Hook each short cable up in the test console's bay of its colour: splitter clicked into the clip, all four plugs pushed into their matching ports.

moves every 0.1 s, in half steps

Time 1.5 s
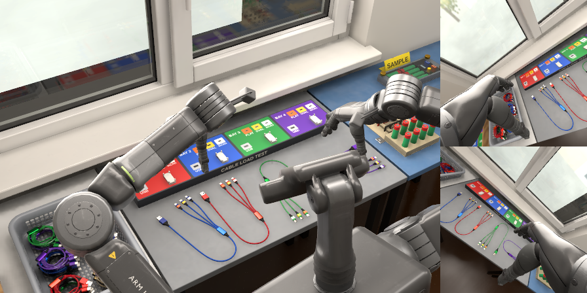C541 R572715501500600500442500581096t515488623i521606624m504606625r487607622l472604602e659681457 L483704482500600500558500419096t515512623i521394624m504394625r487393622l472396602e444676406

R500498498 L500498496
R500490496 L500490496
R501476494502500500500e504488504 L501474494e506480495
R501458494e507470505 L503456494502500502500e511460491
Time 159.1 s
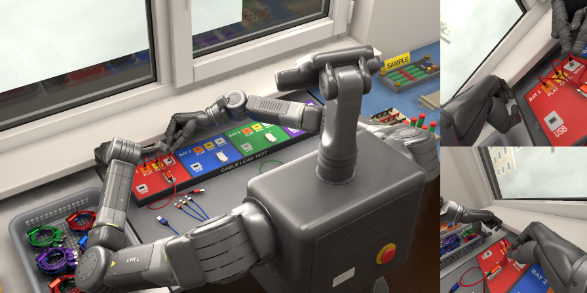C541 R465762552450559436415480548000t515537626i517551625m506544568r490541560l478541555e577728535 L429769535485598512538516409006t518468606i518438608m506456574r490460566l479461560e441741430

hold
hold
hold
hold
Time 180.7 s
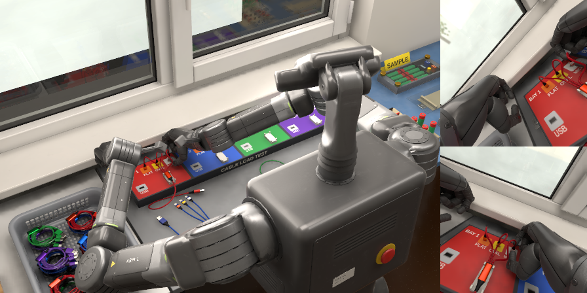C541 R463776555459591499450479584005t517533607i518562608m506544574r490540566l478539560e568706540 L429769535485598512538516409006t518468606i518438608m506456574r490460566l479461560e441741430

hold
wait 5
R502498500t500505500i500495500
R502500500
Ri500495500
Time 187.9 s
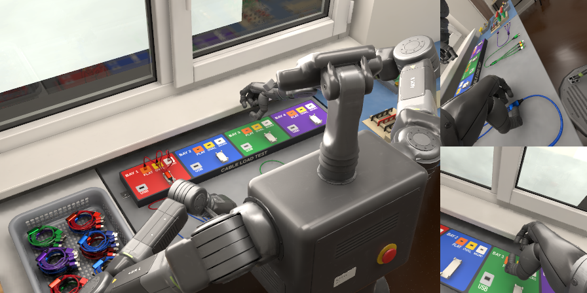C541 R520759586459591491450485585013t517527606i517567607m507543574r490541566l478539560e618685544 L502786496499600500429499429013t517472606i517433608m506456574r490460566l479461560e442746416

L500518498
hold
L500504496500500500500
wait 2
Lt500495500i500504501
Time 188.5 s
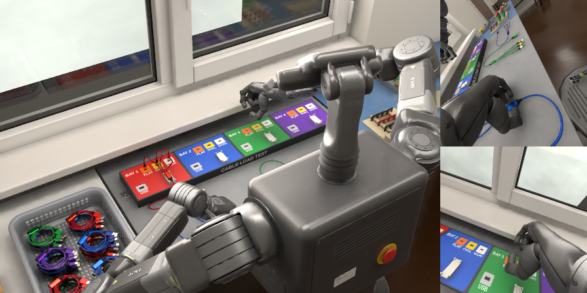C541 R520759586459591491450485585013t517527606i517567607m507543574r490541566l478539560e618685544 L502787496500600501429500430012t517472606i517434607m506456574r490460566l479461560e442747415

hold
hold
Li500504501
Li500504501
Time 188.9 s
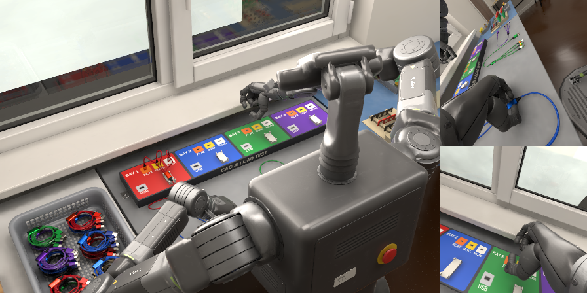C541 R520759586459591491450485585013t517527606i517567607m507543574r490541566l478539560e618685544 L502787496500600501429500430006t517468606i518438607m506456574r490460566l479461560e442747415

Lt500498501i500504501
Lt500497501i500504501
Lt500497500i500504500
Lt500500499i500501499
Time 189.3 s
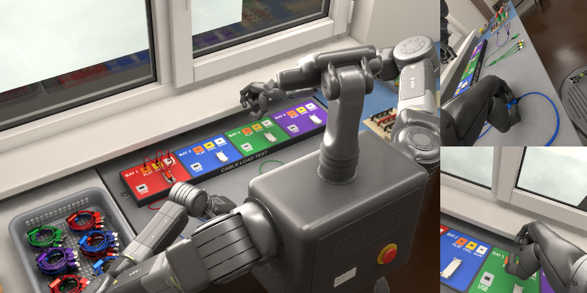C541 R520759586459591491450485585013t517527606i517567607m507543574r490541566l478539560e618685544 L502787496500600501429501430002t517466607i518441608m506456574r490460566l479461560e442747415

Lt501498498i501503498m500500497r500500497l500500498
Ll501500497
Lt501497499m500500497r500500497
Lt500497499m500500497r500500497l501499497
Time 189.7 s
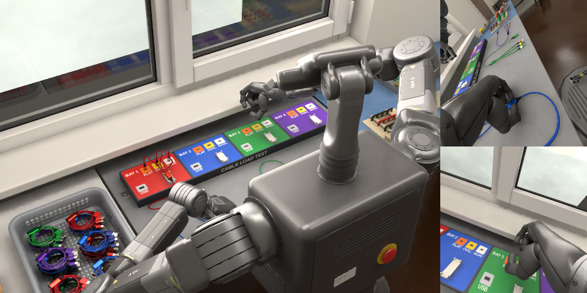C541 R520759587459591491450485585013t517527606i517567607m507543574r490541566l478539560e618685544 L502787496500600501429500430002t518466606i519441606m506456571r490460563l479461557e442747415

Lm500500497r500500497
hold
L498500496t500496498i500504499m500500497r500500497l500500498
L497480494502502504500t501494497i501506498m500500497l500500498
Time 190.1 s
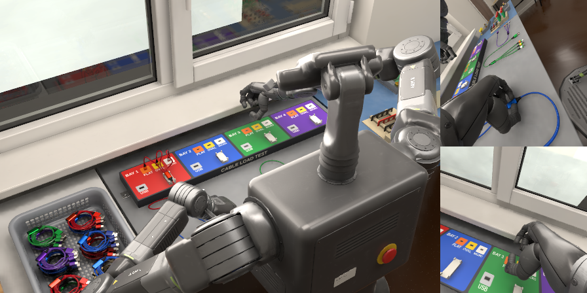C541 R520759587459591491450485585013t517527606i517567607m507543574r490541566l478539560e618685544 L502787496500600500429500430002t518466606i518441607m506456567r490460560l479460554e442747415

L499456494505506506500m500500497r500499497l500500498
L502424498509508507500t500493497i501507497m500500497l500499498
L502406498511510509500t500493497r500499498
L506396497513512511500i501507497m500499498r500499498
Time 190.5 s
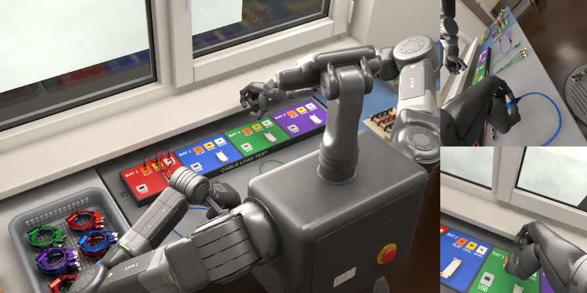C541 R520759586459591491450485585013t517527606i517567607m507543574r490541566l478539560e618685544 L502771496494600507425501434002t517466606i518442607m506456564r490459557l478459552e439743418

L512394501513516513500l500499499
L525392514517522514500
L537398527517524514500r499498499
L547416552517518512500
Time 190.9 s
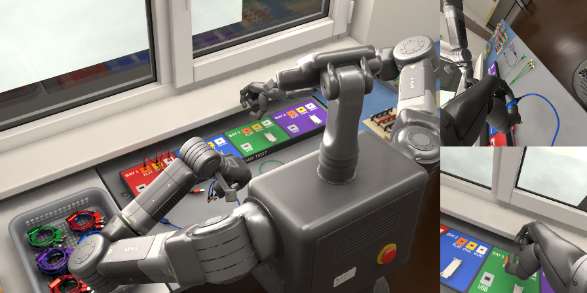C541 R520759586459591491450485585013t517527606i517567607m507543574r490541566l478539560e618685544 L508750500487597521416500446003t517466606i519442608m506455563r490457556l478458551e438736432

L553438577517510510500
L549460596523504514500
L538472601532502519500
L519484595540500524500
